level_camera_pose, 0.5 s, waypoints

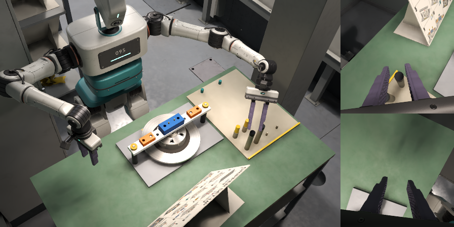R -267 1200 706, 0 100 0, -77 0 64, 45. L 403 1237 890, -12 76 -63, -98 0 19, 36. Base. Camera 1414, 3 79 61, 100 -3 0
R433800427500600500423500564045 L601809472488576437402500519036 B500500500

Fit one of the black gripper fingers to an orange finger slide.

L601818473488576437402500519036
